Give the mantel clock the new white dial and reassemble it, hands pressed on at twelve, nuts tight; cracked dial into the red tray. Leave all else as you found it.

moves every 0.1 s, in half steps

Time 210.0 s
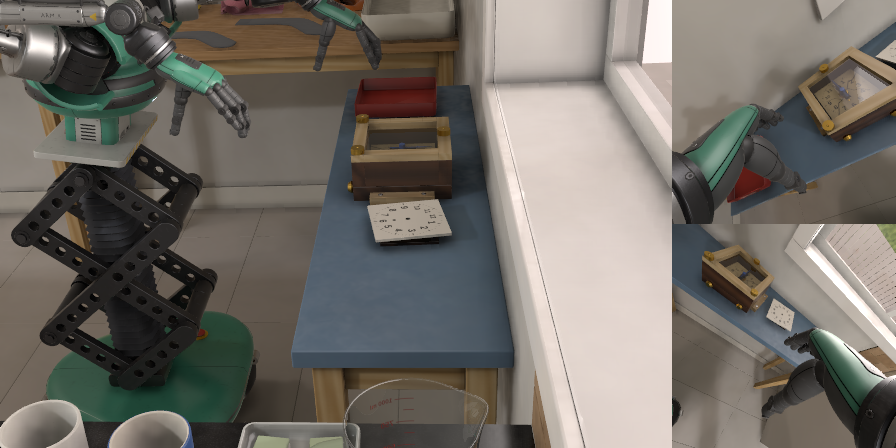C528 R439626572499600500600501493096t515488623i521606624m504606625r487607622l472604602e330571573 L496628660500600499400500507096t515512623i521394624m504394625r487393622l472396602e454604743

hold
Lm500502500
Li498500500m500519499r500511501l500502501
Li496500500m500544485r500542494l502524507
Li495500500m501555462r502563467l506554496
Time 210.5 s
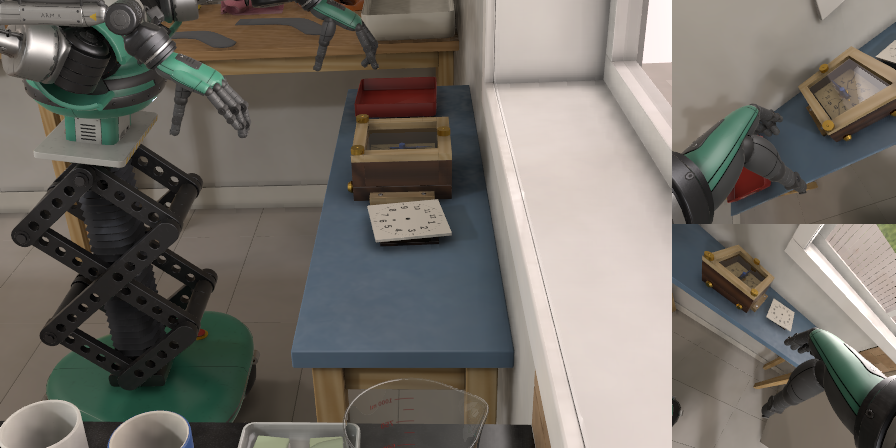C528 R439626572500600500600500493096t515488623i521606624m504606625r487607622l472604602e330571573 L496628660500600499400500507086t515512623i518395624m504428617r487423620l473411608e454604743

Lm502541456r503551448l507561468
Li498500500m502518469r502523457l504537454
Lm501504487l502511463
Lm500501494l500500484
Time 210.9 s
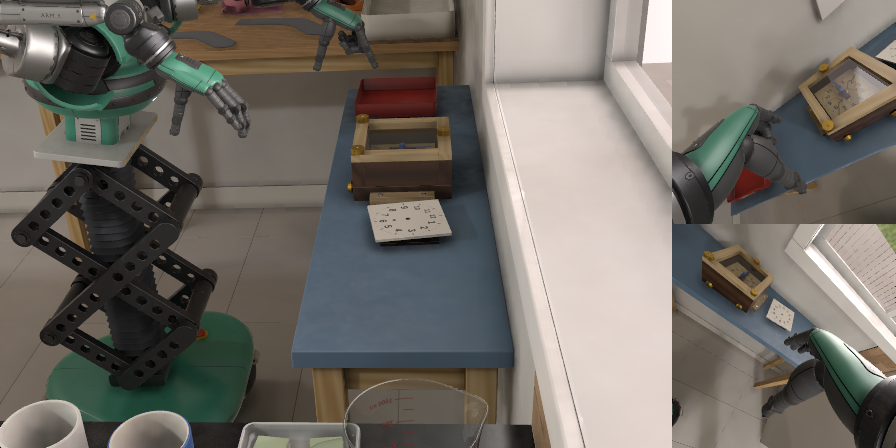C528 R439626572500600500600500493096t515488623i521606624m504606625r487607622l472604602e330571573 L496628660500600499400500507071t515512623i515395624m506456578r490460571l479461563e454604743

Lm500500496r500499495l501500495
Rm500498500 Lm500500497r500500498
Ri498500500m500481499r500489501l500498501 Lr500500498
Ri496500500m500456485r500458494l502476507 Lr500500498
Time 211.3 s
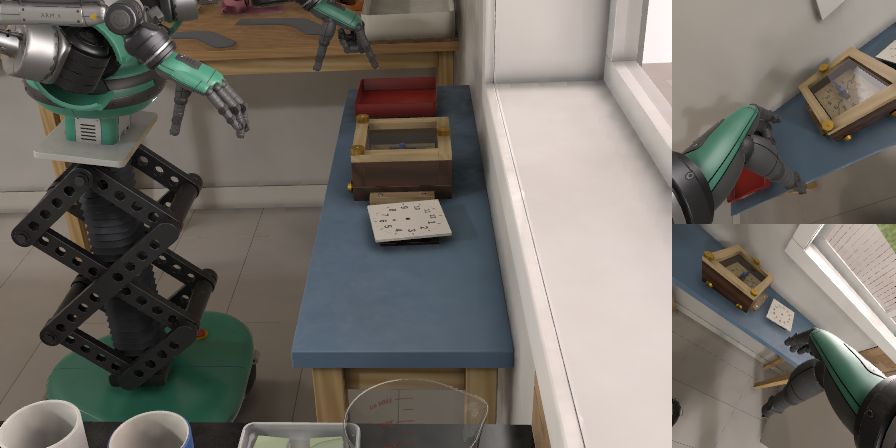C528 R439626572500600500600500493096t515488623i520606624m504594625r487599622l472602603e330571573 L496628660500600499400500507072t515512623i515394624m506457575r490460568l479461560e454604743

Ri495500500m502445462r502437467l506446496 Lr500500498
Rm502459456r503449447l507439468
Ri498500500m502483469r502477457l505462455
Rm501496487l501489465
